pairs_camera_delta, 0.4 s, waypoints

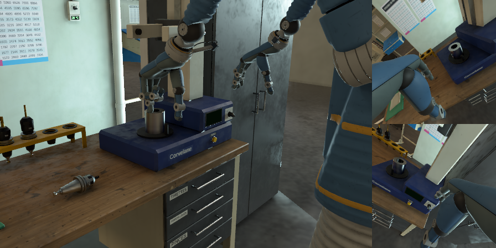R 306 -170 1613, -1 95 31, -75 -21 63, 154, tips 26 -17 196, 37 167 199, 7 168 200, -22 168 194. L -82 -50 1235, -3 96 27, 75 20 -63, 78, tips 27 -1 198, 26 -140 200, 11 -70 120, -19 -65 106. Camera 636, 1 -95 -31

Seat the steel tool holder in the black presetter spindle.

R: position x=-1 y=+0 z=+1 rotation rx=-0.1 ry=+0.0 rz=+0.0 | L: position x=-110 y=+50 z=+6 rotation rx=-5.4 ry=-1.6 rz=+5.1 grip=-17 thumb thumb_x=+0 thumb_y=-12 thumb_z=+0 index index_x=+0 index_y=+7 index_z=+0 middle middle_x=+0 middle_y=+1 middle_z=+0 ring ring_x=+0 ring_y=+0 ring_z=+0
